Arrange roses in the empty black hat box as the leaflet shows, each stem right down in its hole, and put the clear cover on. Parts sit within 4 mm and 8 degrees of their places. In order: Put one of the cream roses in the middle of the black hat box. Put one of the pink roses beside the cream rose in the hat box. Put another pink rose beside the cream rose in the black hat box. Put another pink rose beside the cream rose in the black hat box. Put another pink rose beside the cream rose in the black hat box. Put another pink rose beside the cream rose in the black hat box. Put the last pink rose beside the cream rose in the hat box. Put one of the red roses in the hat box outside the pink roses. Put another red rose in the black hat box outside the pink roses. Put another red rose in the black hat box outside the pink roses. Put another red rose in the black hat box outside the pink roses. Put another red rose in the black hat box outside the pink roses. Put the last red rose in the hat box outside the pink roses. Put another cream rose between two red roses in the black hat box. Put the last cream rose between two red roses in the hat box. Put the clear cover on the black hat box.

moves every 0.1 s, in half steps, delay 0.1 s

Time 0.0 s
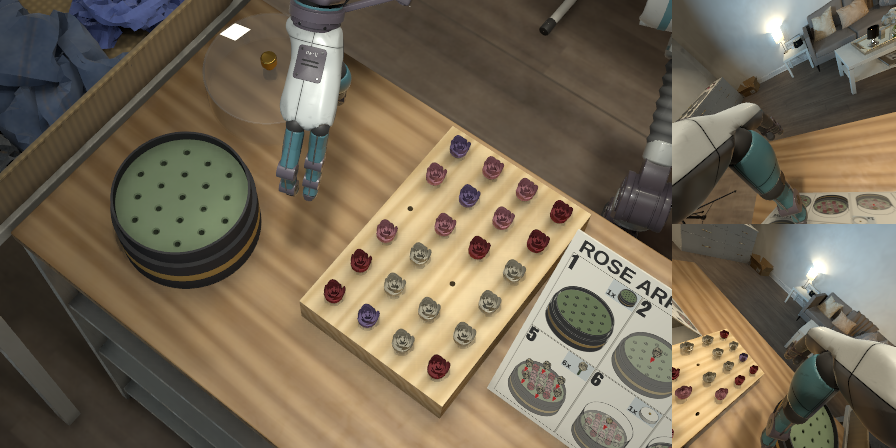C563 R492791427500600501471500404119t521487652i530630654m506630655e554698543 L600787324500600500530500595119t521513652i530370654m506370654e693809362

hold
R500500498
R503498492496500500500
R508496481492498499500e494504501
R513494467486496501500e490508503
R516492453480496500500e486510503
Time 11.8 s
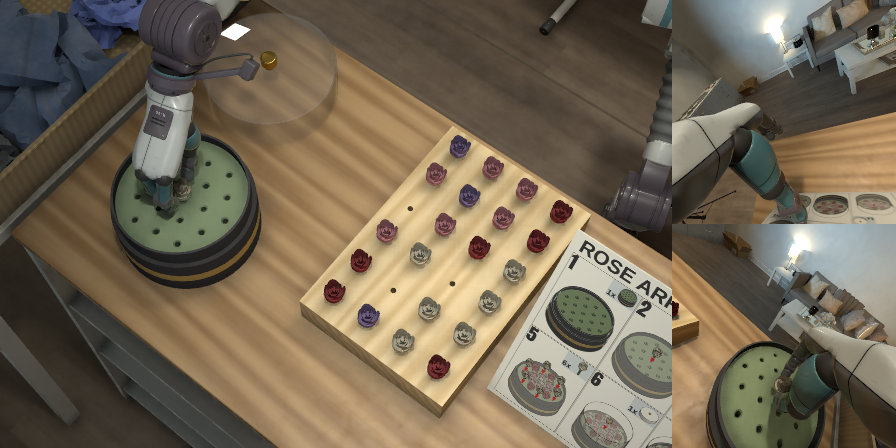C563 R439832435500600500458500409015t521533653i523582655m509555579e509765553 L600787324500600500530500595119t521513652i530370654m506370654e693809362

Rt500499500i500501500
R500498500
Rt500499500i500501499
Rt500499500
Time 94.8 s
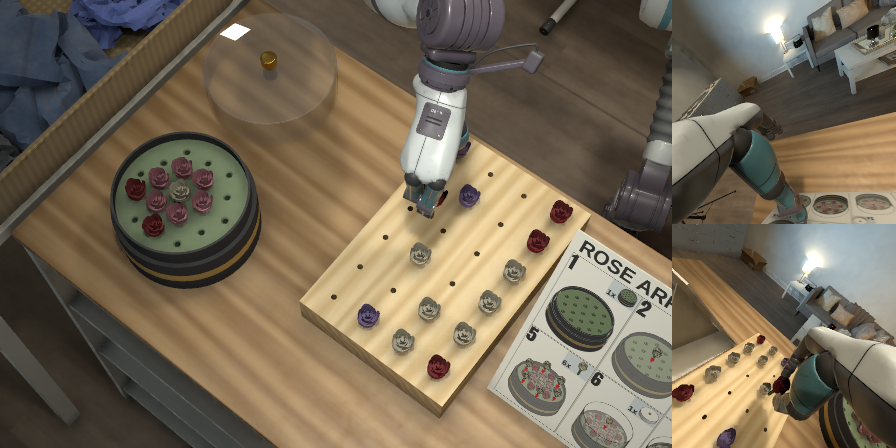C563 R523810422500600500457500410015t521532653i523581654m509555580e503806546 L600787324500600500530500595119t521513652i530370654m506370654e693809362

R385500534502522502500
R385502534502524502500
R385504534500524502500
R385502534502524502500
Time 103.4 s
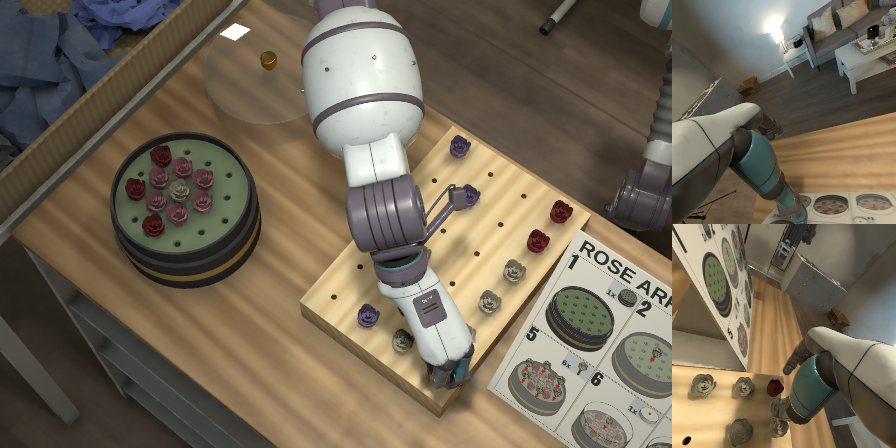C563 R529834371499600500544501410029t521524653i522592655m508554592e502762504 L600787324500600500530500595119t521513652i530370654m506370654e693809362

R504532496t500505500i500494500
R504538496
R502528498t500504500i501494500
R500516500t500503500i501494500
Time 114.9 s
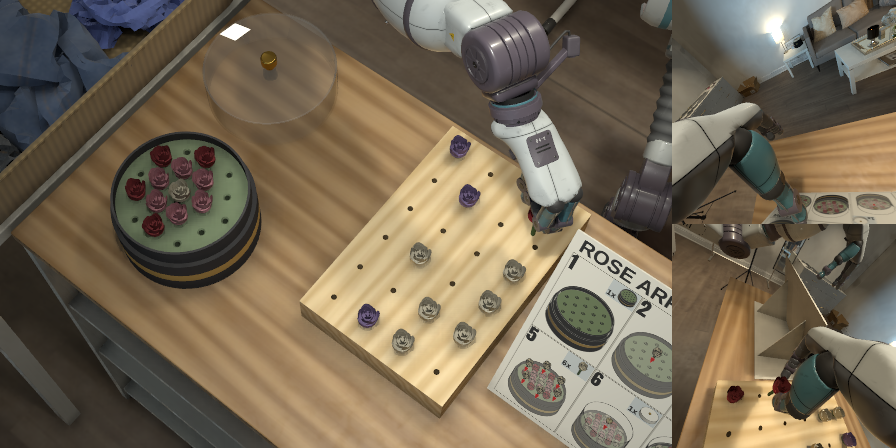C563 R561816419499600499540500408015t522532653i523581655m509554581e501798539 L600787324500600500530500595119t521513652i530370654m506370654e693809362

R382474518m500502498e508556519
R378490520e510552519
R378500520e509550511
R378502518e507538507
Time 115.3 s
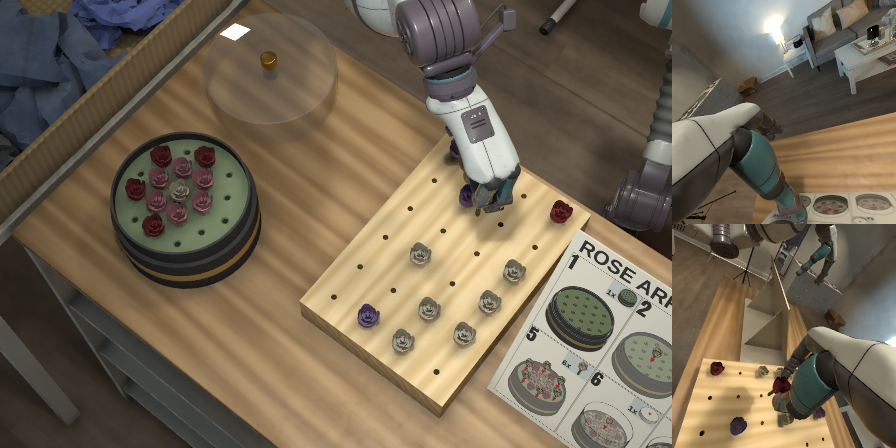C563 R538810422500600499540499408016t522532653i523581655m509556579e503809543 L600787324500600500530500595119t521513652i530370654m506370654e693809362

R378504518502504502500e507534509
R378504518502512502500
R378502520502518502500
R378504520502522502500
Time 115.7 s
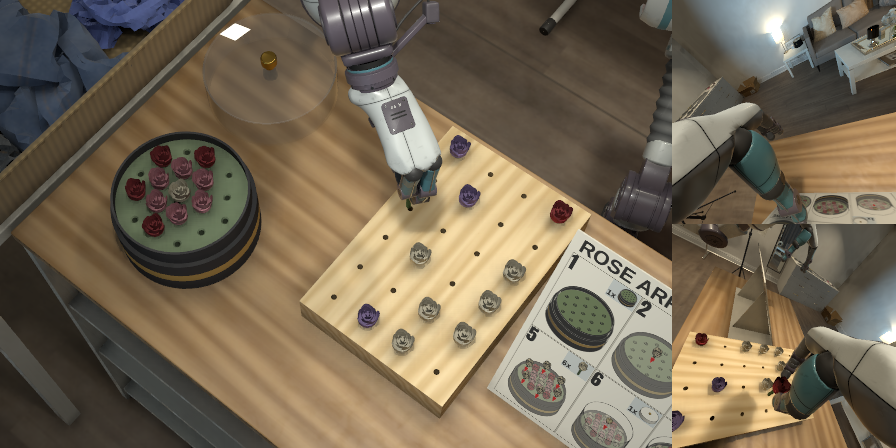C563 R514810425500600499536499407016t522532653i523581655m509556579e505815544 L600787324500600500530500595119t521513652i530370654m506370654e693809362

R376504520502524502500
R376504520502524502500
R376502520502524502500
R378502518502524502500
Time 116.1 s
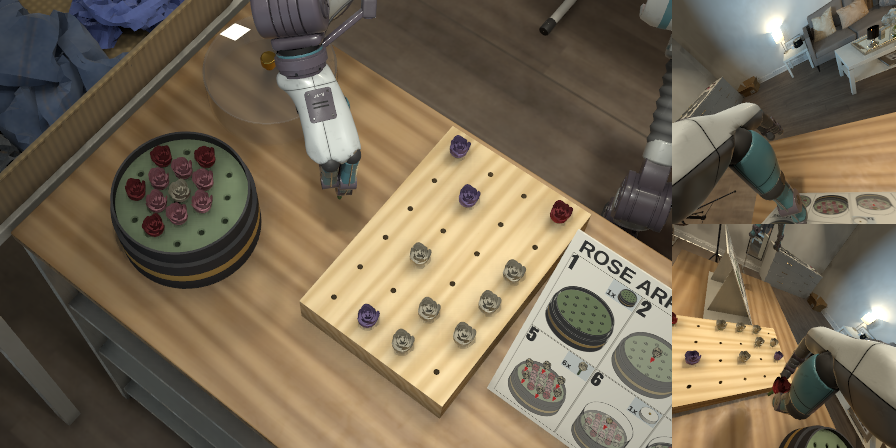C563 R490810429501600500521500402016t522532653i523581655m509556579e505817545 L600787324500600500530500595119t521513652i530370654m506370654e693809362

R378502518502524502500
R378504520502522504500
R386504518502522504500e496476500
R402504516500520504500e494474497
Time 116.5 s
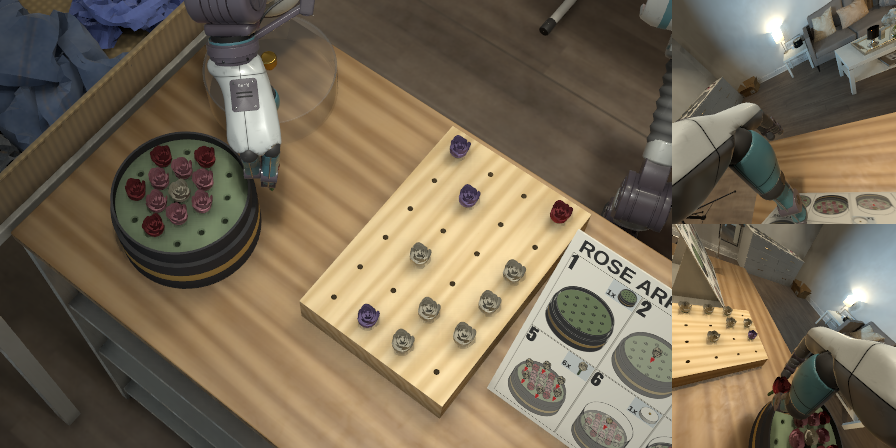C563 R466810433501600500506500400016t522532653i523581655m509556579e504813544 L600787324500600500530500595119t521513652i530370654m506370654e693809362

R431506510500514502500
R465514505
R490518501
hold
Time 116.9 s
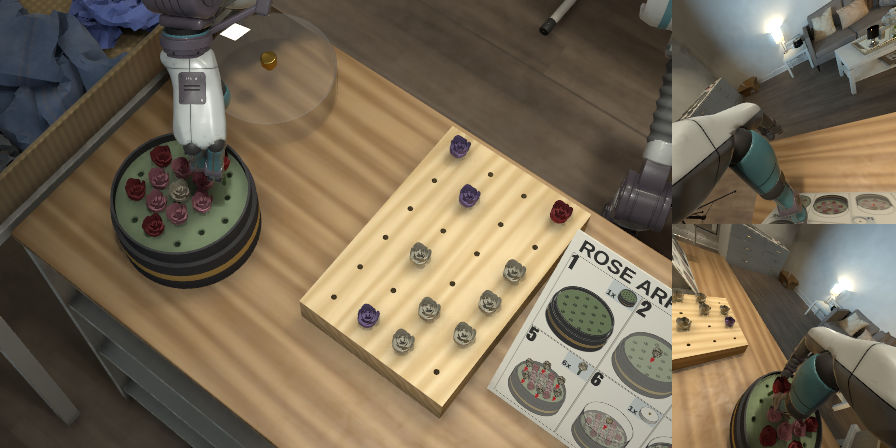C563 R455812434501600500498500400016t522532653i523581655m509556579e504811544 L600787324500600500530500595119t521513652i530370654m506370654e693809362

hold
hold
hold
R500514502
R500526504
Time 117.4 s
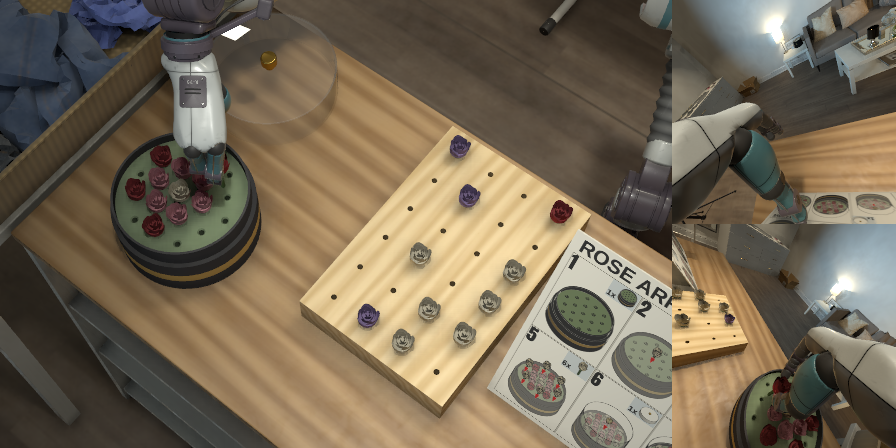C563 R455813434500600500498500400016t522532653i523581655m509556579e504812544 L600787324500600500530500595119t521513652i530370654m506370654e693809362

R500538504
R500540502
R500552500
R500558500
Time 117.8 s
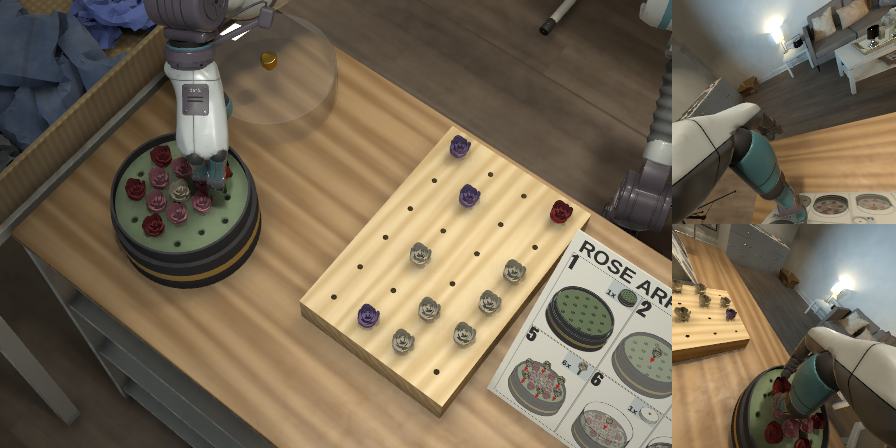C563 R455820435500600500498500400016t522532653i523581655m509556579e505818545 L600787324500600500530500595119t521513652i530370654m506370654e693809362

R500556500
R500546500
R500526500
hold
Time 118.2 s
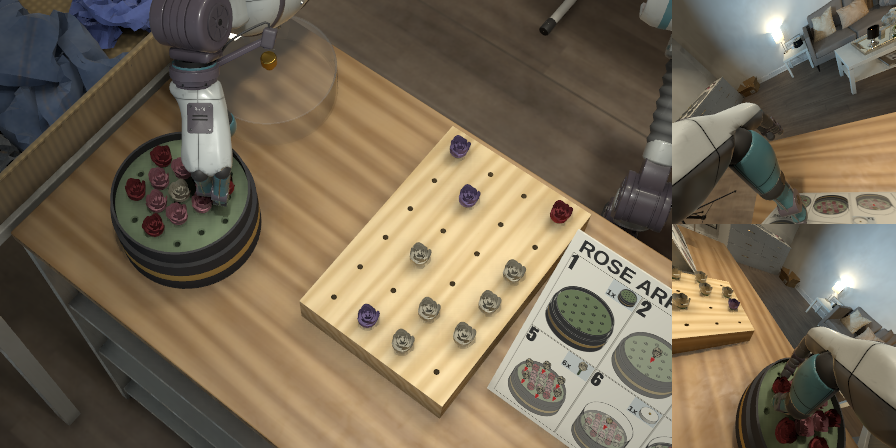C563 R455830435500600500498500400015t522532653i523581655m509556579e507823547 L600787324500600500530500595119t521513652i530370654m506370654e693809362

hold
hold
Rt500505499i501494499
Rt500499500i500499500
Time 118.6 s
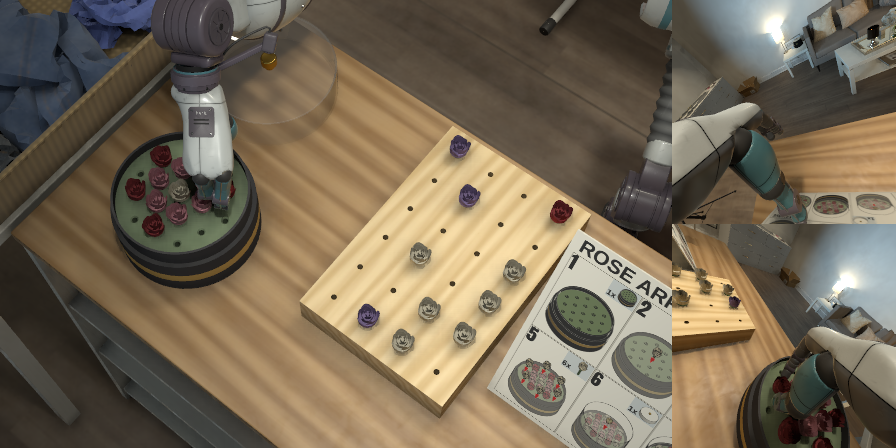C563 R455831435500600500498500400015t522533653i523581655m509556579e507823547 L600787324500600500530500595119t521513652i530370654m506370654e693809362

Ri500500499
Rt500499500i500500499
Rt500499500i500500499
R500498500t500498500i500501500
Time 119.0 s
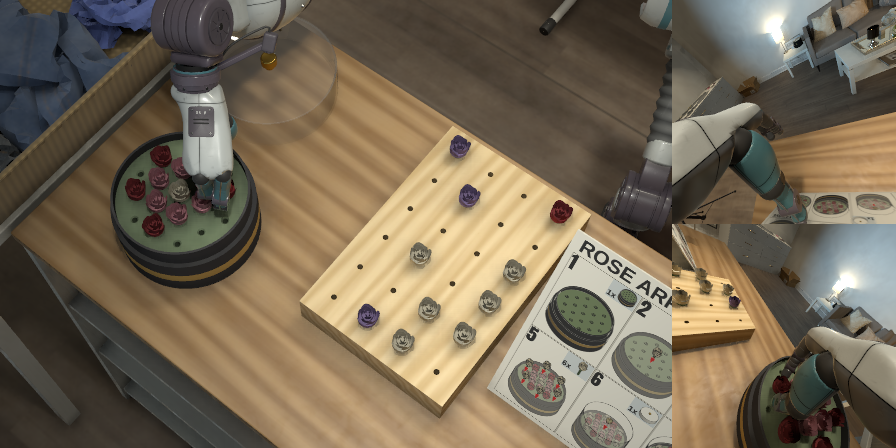C563 R455831435500600500498500400018t522531653i523583655m509556579e507823547 L600787324500600500530500595119t521513652i530370654m506370654e693809362

Rt500495500i499504500m500500501
Rt500492500i499509500m500499506
Rt500494500m500500507
R500490500t500497500i500504500m500500507
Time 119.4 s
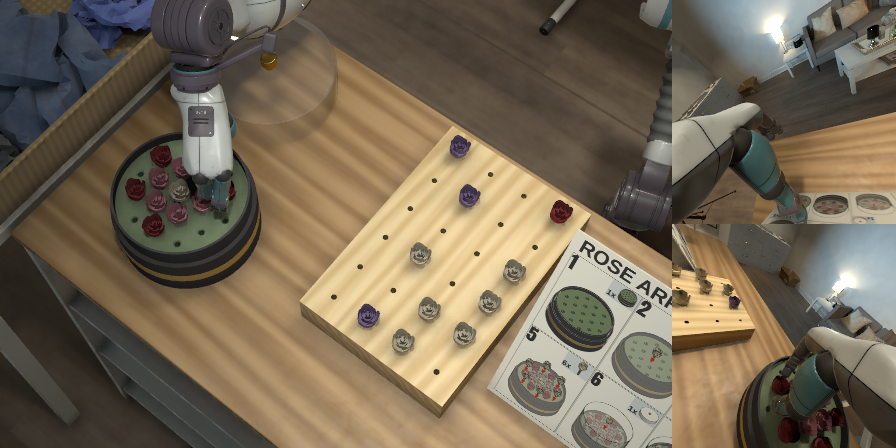C563 R455830435500600500498500400027t522525653i522590655m509555582e507823547 L600787324500600500530500595119t521513652i530370654m506370654e693809362

R500468500m500500507
R514450499500496500500m500499506
R544450498500486500500m500499505
R575466496500474500500
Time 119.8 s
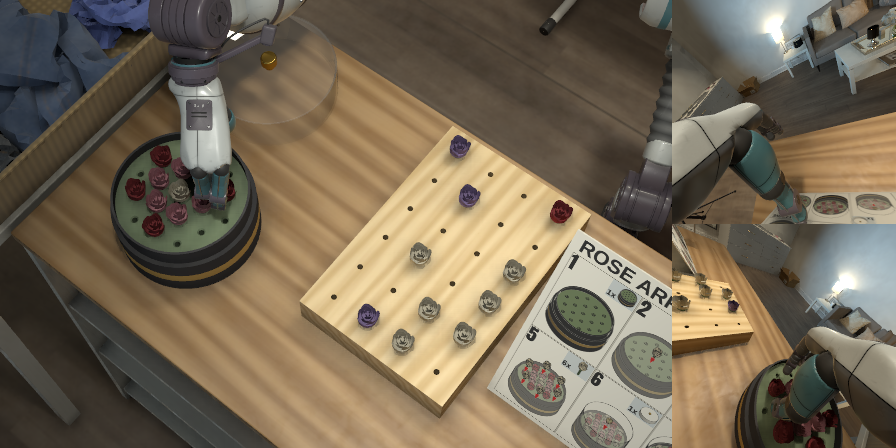C563 R456824435500600500500500400029t522524653i522592655m509555591e506820546 L600787324500600500530500595119t521513652i530370654m506370654e693809362

R591486496500466500500e503506506
R597500494500462500500
R601506495502460500500
R601506495500460498500
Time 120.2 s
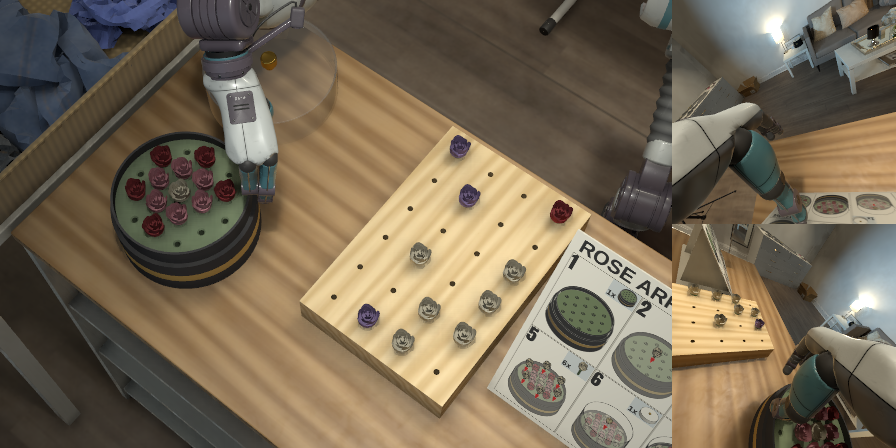C563 R474821434498600500523500403029t522524653i522592655m509554593e507822547 L600787324500600500530500595119t521513652i530370654m506370654e693809362

R601508495500460498500
R599508494500460498500
R599508494500460498500
R599510494502460496500
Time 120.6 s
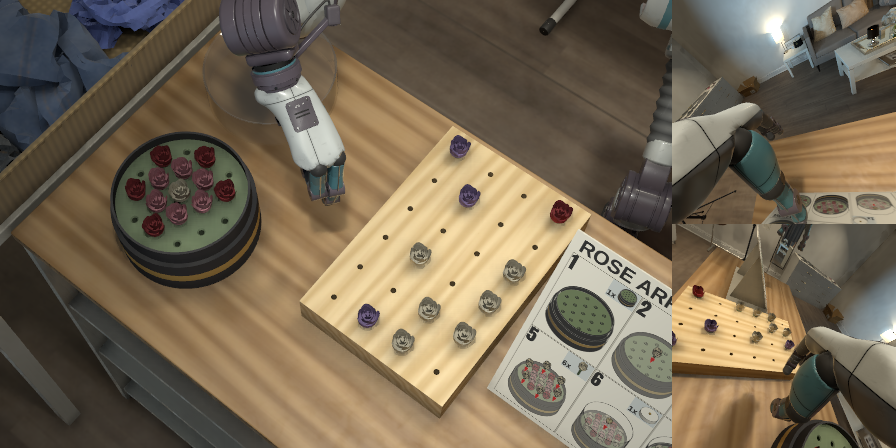C563 R494822433498600499548501412029t522524653i522592655m509554593e507824546 L600787324500600500530500595119t521513652i530370654m506370654e693809362

R599512494502460496500
R599512494500460498500e494482496
R599510494500462498500
R603512495500466498500
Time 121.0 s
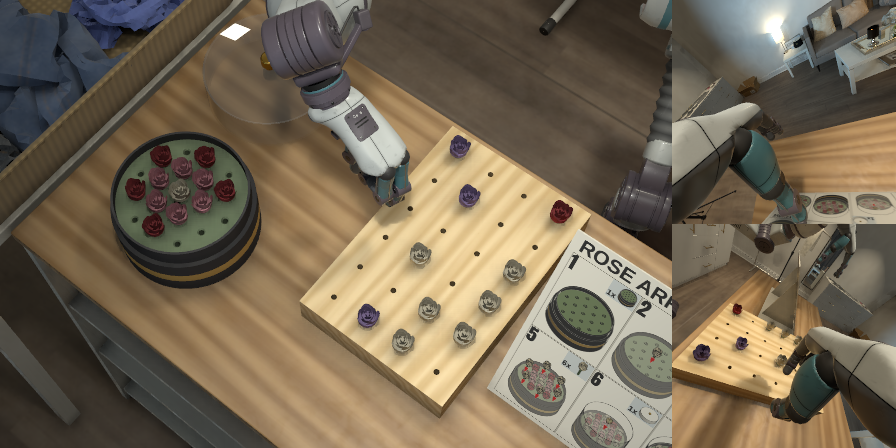C563 R514824432498600500570501429029t522524653i522592655m509554593e506821545 L600787324500600500530500595119t521513652i530370654m506370654e693809362

R607512495500476498500
R611514493500486498500
R613512494
R615512494
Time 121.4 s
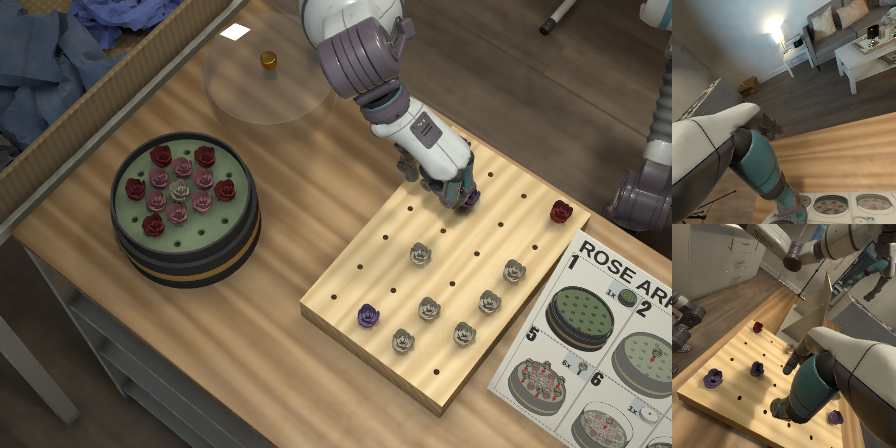C563 R535827431498600500580502440029t522524653i522592655m509554593e505819544 L600787324500600500530500595119t521513652i530370654m506370654e693809362

R615512496
R615512494
R615512494
R611512493
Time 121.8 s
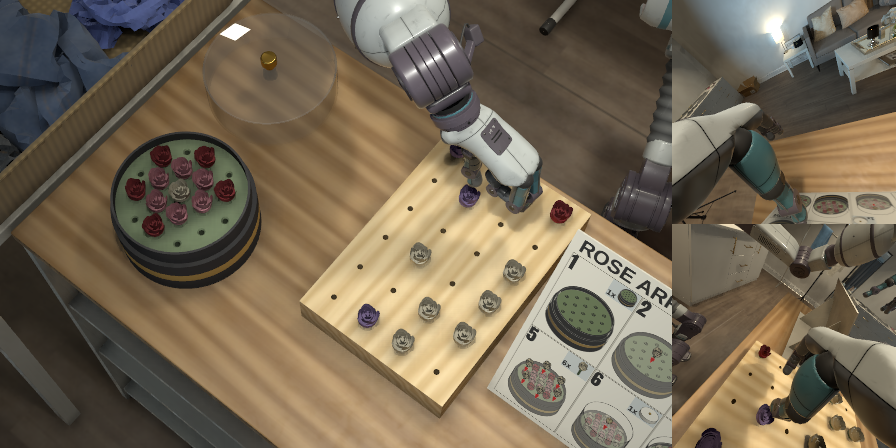C563 R557829430498600501580502440029t522524653i522592655m509554593e503812542 L600787324500600500530500595119t521513652i530370654m506370654e693809362

R603512495
R579510497
R542510498
R512510499
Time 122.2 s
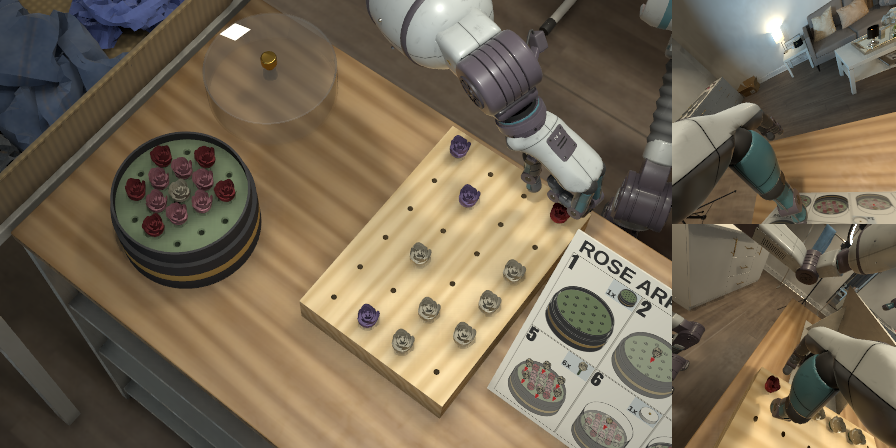C563 R575831430498600501580502440029t522524653i522592655m509554593e501799539 L600787324500600500530500595119t521513652i530370654m506370654e693809362

R500510500
hold
hold
hold
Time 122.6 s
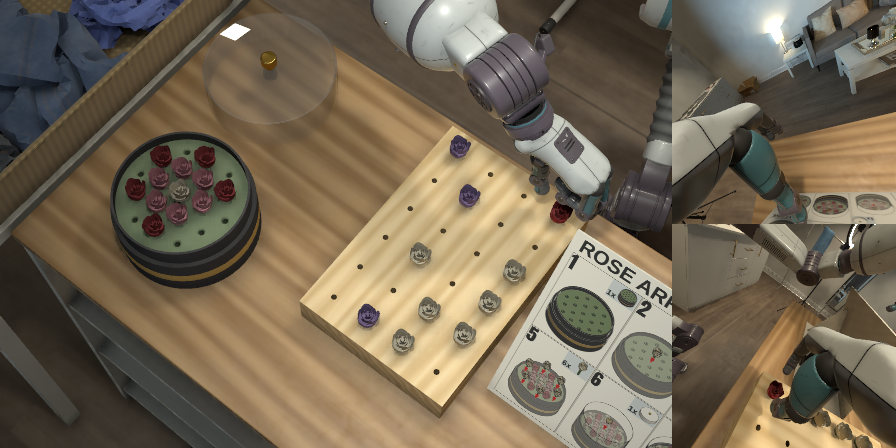C563 R576833430499600500580501440029t522524653i522592655m509554593e501801539 L600787324500600500530500595119t521513652i530370654m506370654e693809362

hold
R498518500t500502500i500499500
R498534500t500505500i500495500
R500540502t500505500e503520510
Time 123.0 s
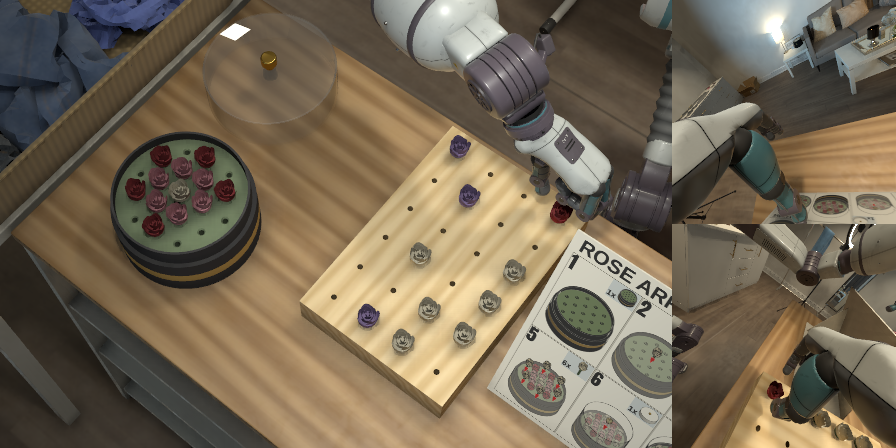C563 R576835430499600500580501440028t522525653i522592655m509554593e502803540 L600787324500600500530500595119t521513652i530370654m506370654e693809362

R500528500t499505500i500495500
R500516500t500504500i501495500
R500506500t500504500i501495500
Rt500504500i500495500
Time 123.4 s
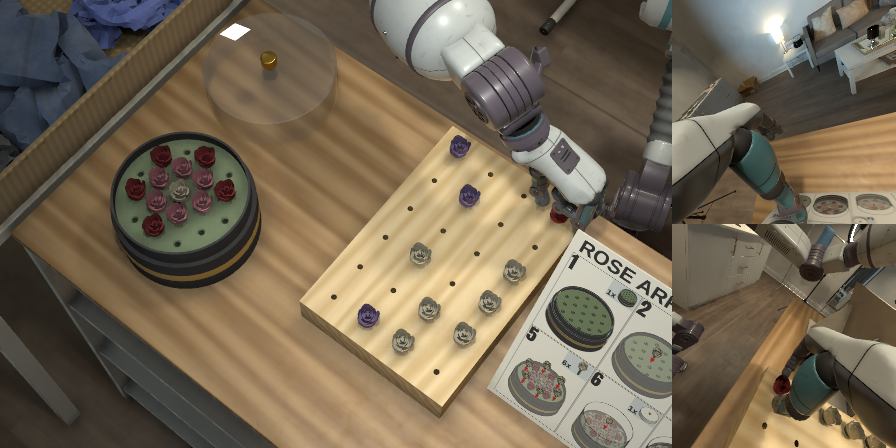C563 R576840430499600500580501440018t521531653i523585655m509554593e502804541 L600787324500600500530500595119t521513652i530370654m506370654e693809362

Rt500505500i500495500
Rt500502499i500498499
Rt500506498i501494498m500500497
Rt501510497i502490497m500499496
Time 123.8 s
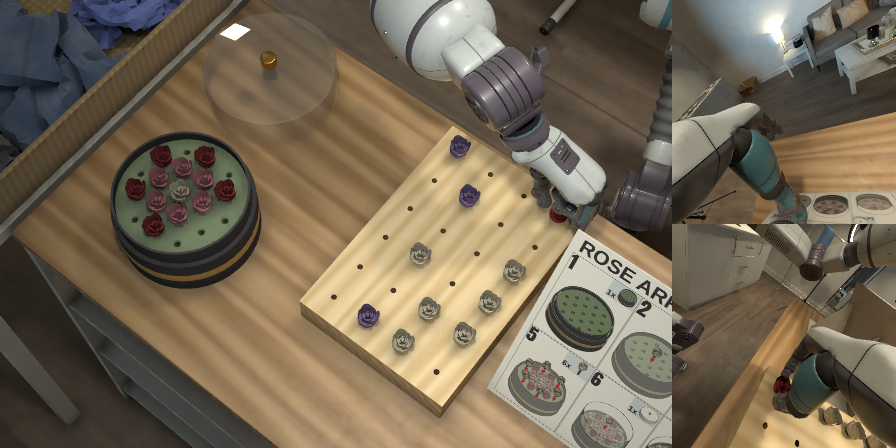C563 R576840430499600500580501440016t521532653i523583655m509554593e502805541 L600787324500600500530500595119t521513652i530370654m506370654e693809362

R500488500m500499496
R500462500m500500496
R500430500500502500500m500500496
R500404500500504500500m500500496
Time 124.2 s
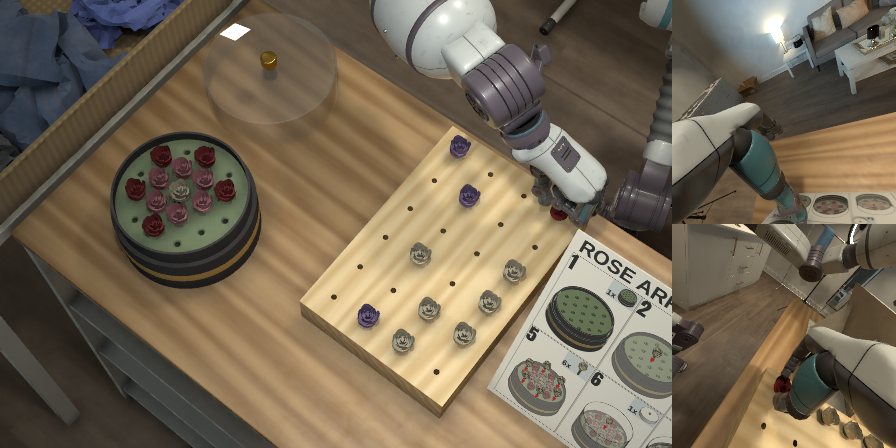C563 R576835430499600500580501440014t522534653i523582654m509554587e501802540 L600787324500600500530500595119t521513652i530370654m506370654e693809362

R486398499500512498500m500500496
R464408499500526498500
R440432497500536498500m500500496
R420454495500540500500
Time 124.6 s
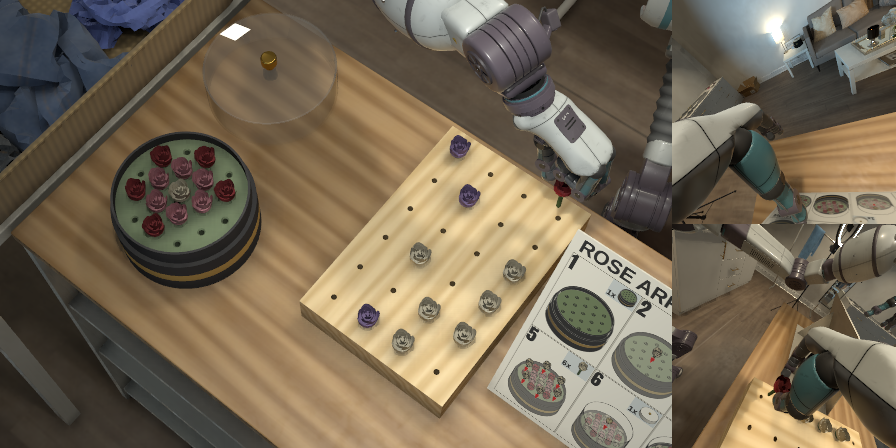C563 R572817429500600500572500430014t522534653i523582654m509554583e501801540 L600787324500600500530500595119t521513652i530370654m506370654e693809362

R410472494502542500500
R404484494502542500500m500502498
R402492494502542500500
R402498496500542502500
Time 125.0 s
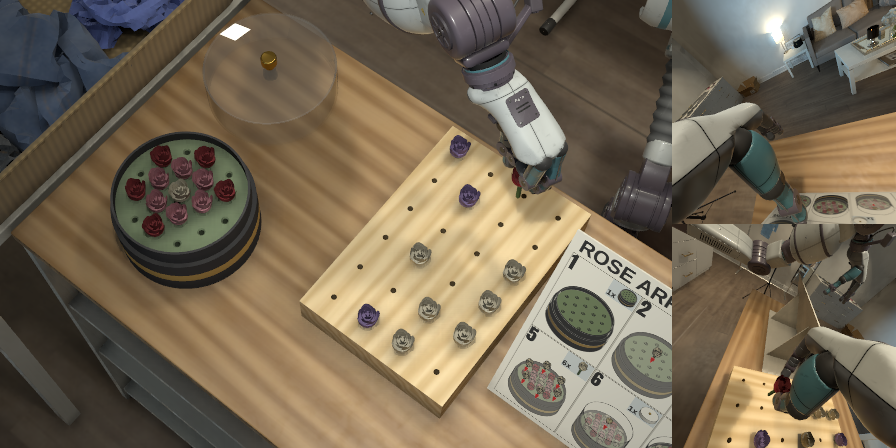C563 R554811428500600500549500413015t522534653i523582654m509555579e503813542 L600787324500600500530500595119t521513652i530370654m506370654e693809362

R402502496500542502500e511534513
R402502494502542502500
R402502494502540502500
R400502494502540502500
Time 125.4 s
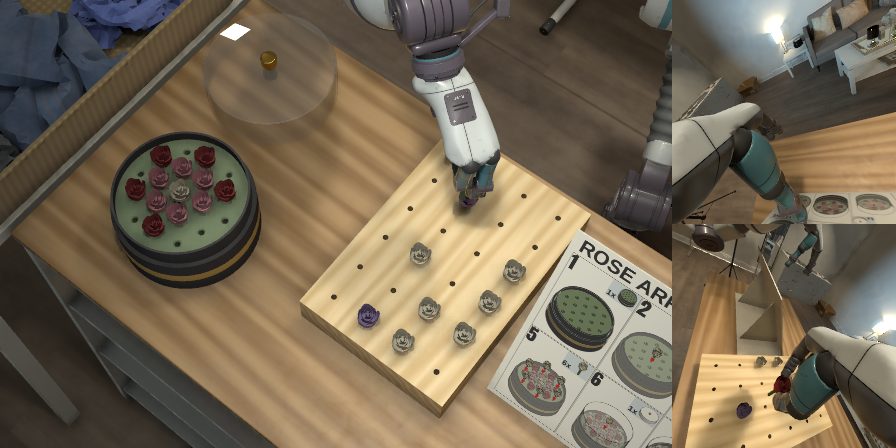C563 R534811427501600500522500403015t522534653i523582654m509556579e505818544 L600787324500600500530500595119t521513652i530370654m506370654e693809362

R400504494500542502500
R400502494500542502500
R402502494500542504500
R402502494502542504500
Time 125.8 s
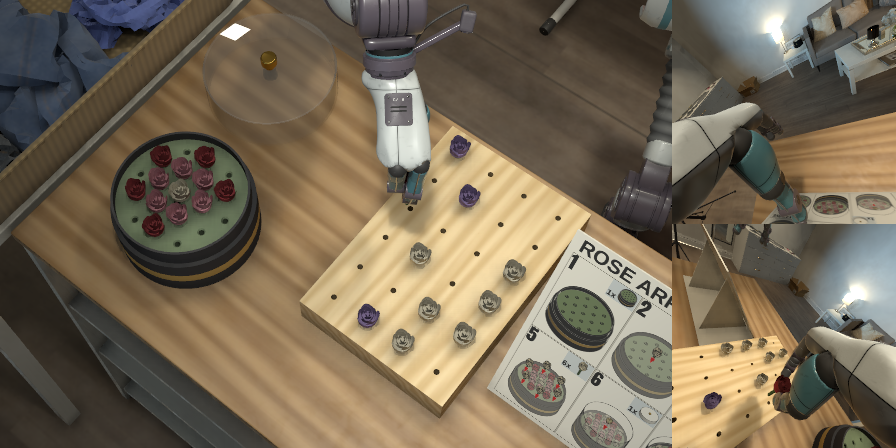C563 R515811426501600500494500400015t522534653i523582654m509556579e506820545 L600787324500600500530500595119t521513652i530370654m506370654e693809362

R402502494502542504500
R402502494500542502500
R400502494500542502500
R400504496502542502500
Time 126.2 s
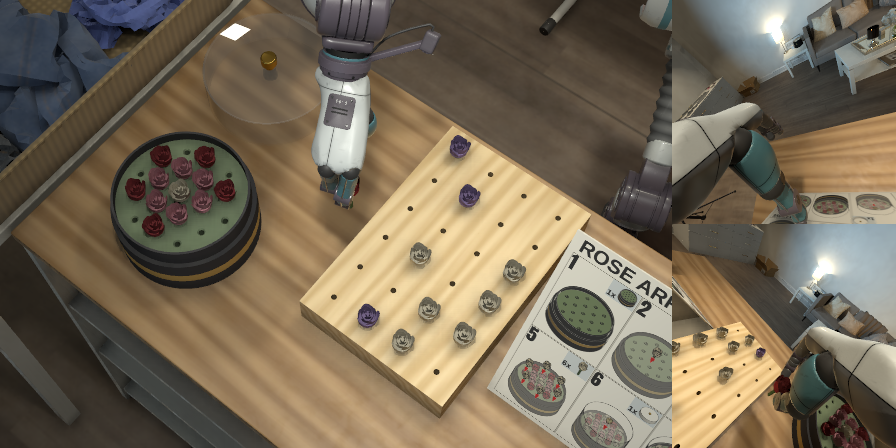C563 R495810424501600500466500406015t522534653i523582654m509556579e505818544 L600787324500600500530500595119t521513652i530370654m506370654e693809362

R400502494502542504500
R402502494500542504500
R402502494500542502500
R402502496500542502500
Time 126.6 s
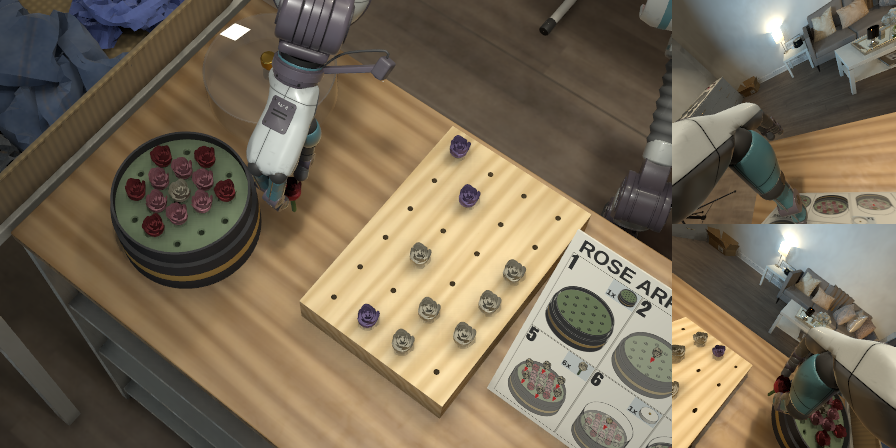C563 R476810423501600500441501419015t522534653i523582654m509556579e503811543 L600787324500600500530500595119t521513652i530370654m506370654e693809362

R400502494502542502500
R400502494502542504500
R406502494502540504500
R414502495500536504500
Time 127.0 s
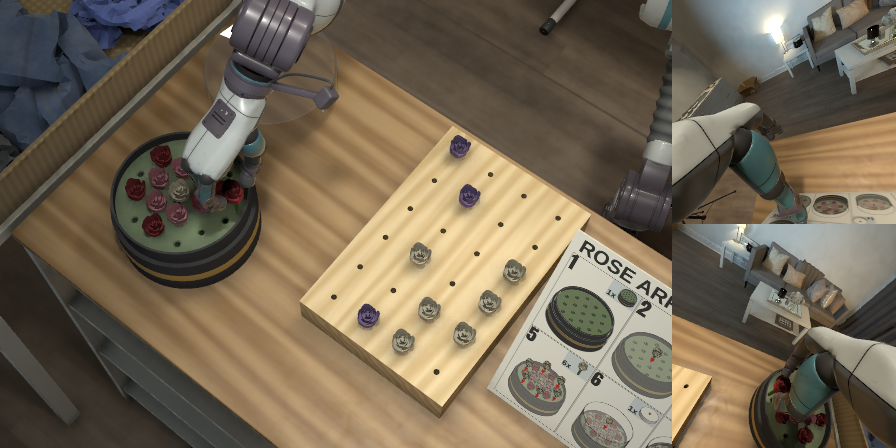C563 R456811422501600501420502440015t522534653i523582654m509556579e501800540 L600787324500600500530500595119t521513652i530370654m506370654e693809362

R436506497500526504500
R466514499500514502500
R490516499
hold
